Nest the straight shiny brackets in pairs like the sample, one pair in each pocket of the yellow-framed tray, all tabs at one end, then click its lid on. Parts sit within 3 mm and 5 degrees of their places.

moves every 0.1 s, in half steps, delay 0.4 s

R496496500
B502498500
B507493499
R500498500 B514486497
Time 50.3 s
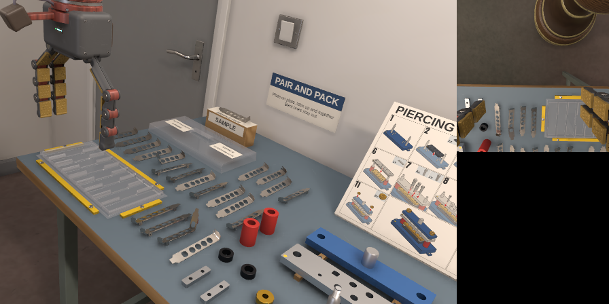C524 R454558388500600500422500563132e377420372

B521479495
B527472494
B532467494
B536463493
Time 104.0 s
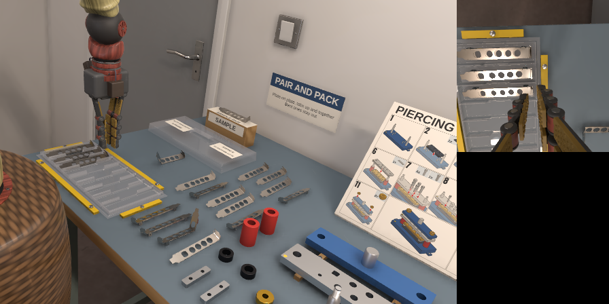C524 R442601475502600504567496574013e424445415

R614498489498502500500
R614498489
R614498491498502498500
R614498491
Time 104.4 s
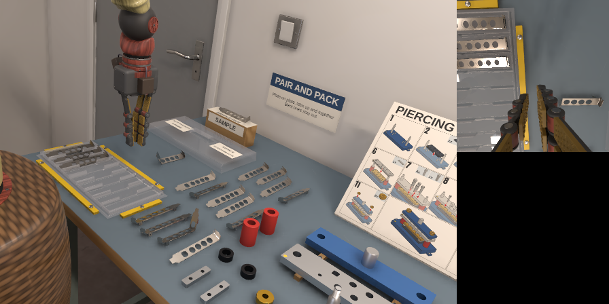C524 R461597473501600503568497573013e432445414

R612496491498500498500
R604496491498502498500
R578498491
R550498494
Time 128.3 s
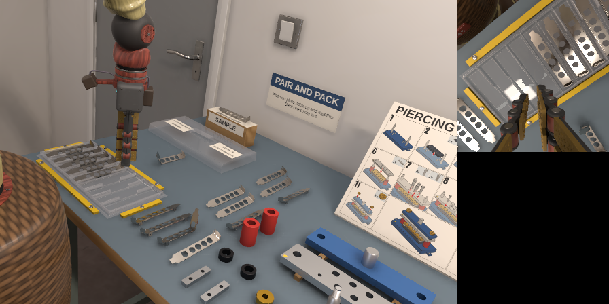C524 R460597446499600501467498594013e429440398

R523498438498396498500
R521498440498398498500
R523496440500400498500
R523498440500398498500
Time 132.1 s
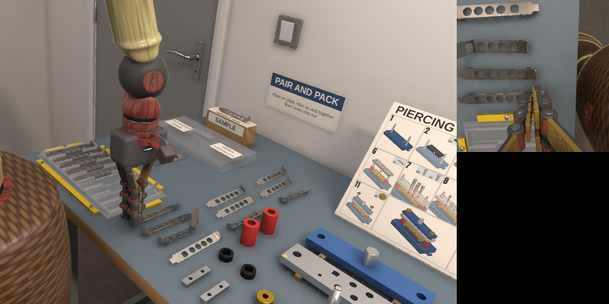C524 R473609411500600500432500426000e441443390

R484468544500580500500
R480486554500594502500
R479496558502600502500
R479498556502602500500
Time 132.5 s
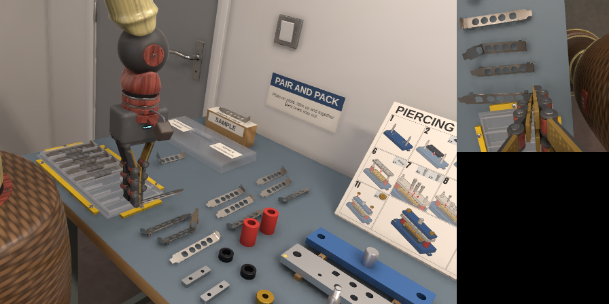C524 R472597413501600500423501436000e432437384

R476498554502604500500
R477498556504606500500
R477498558504606500500
R477498558502604502500
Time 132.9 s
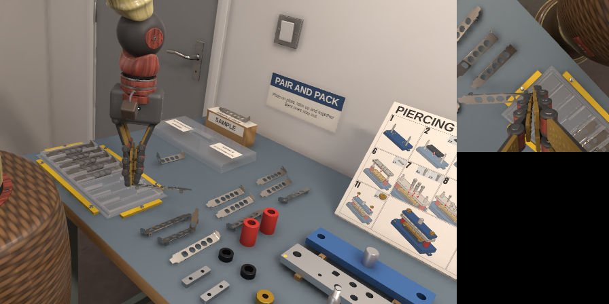C524 R468595425501600499400501501000e429436387

R479498558502604502500
R479500556502606500500
R479498556502606500500
R479498556504604500500
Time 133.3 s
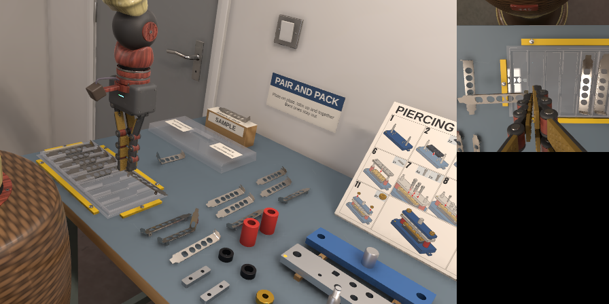C524 R463594438501600500430501571000e428437392

R477508556504604500500
R476520554502602502500
R482526544502580502500
R490526528502554500500
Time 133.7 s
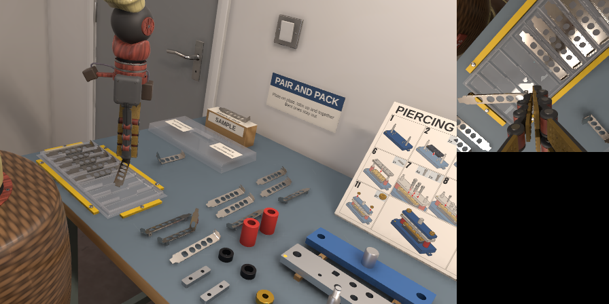C524 R459595451501600499501501600000e428439399

R496514510502528500500
hold
hold
hold
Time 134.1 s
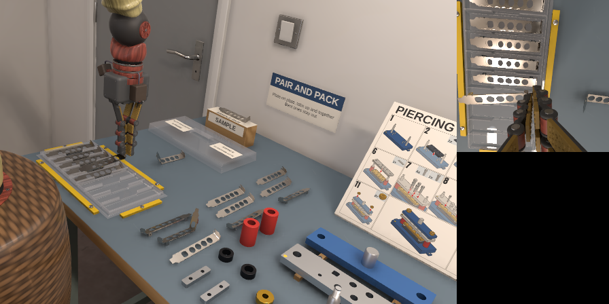C524 R454599462500600499562501579000e429443408

R494508500504500498500
R490518502508500496500
R490520502508498496500
R494514502506498496500
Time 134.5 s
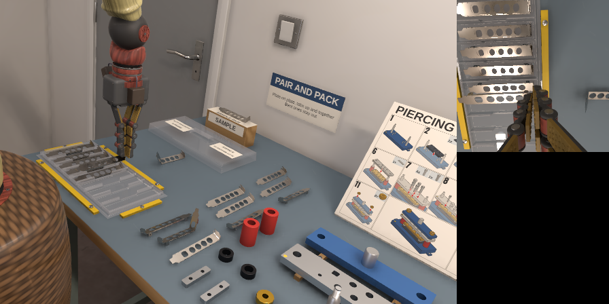C524 R454601463500600500568500574000e430444410

R496510498
R498506496500500500510
R500502498500500500507
hold
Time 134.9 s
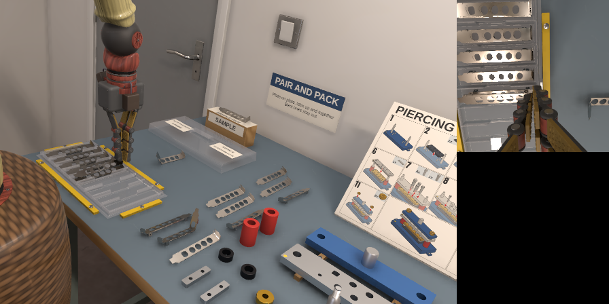C524 R452605464503600504567495574000e429445412

hold
hold
hold
hold
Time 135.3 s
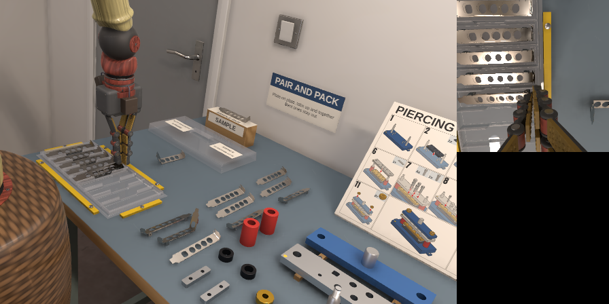C524 R452606464503600505567494574001e429446413

hold
R500482496
R502468494500498500500
R506456486500482500500
R512456472500462500500
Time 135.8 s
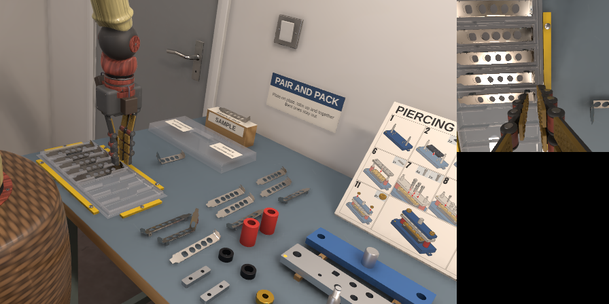C524 R452606464503600505567494574013e429446413

R520468456498438502500
R525486442498418502500
R529496436498408500500
R527500436498404498500
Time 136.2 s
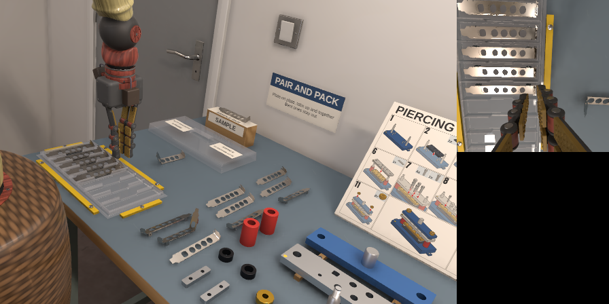C524 R453600462503600505560494580013e428443408

R527498436496402498500
R529498432496402498500
R531496432498400498500
R529498430498398498500
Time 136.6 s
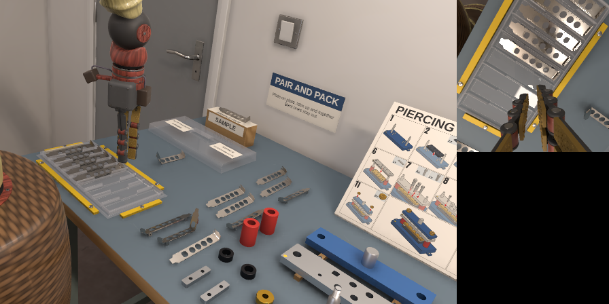C524 R458597450499600505503495600013e429440400

R529498430498396496500
R531498430498396496500
R533498430498394496500
R533498430498394496500
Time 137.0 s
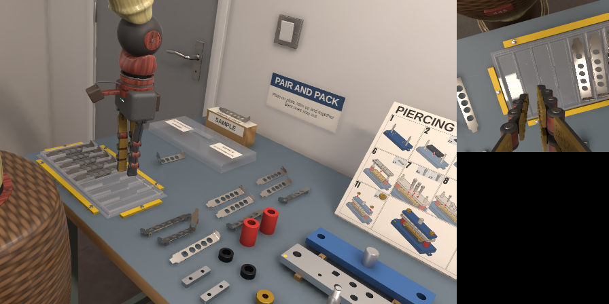C524 R465597436497600503435496576013e430439393

R531498430498396496500
R529498432498400496500
R527498436498406496500
R522498450498426498500
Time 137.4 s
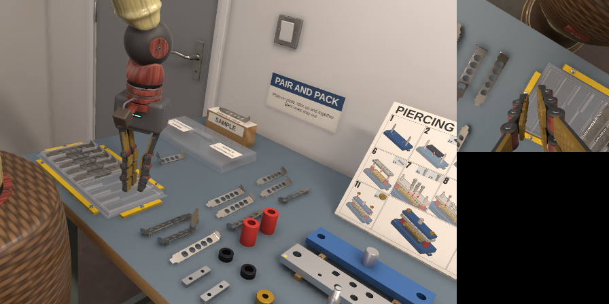C524 R471597421498600502400498509013e431438387

R516498468498450498500
R508498484498474498500
hold
hold
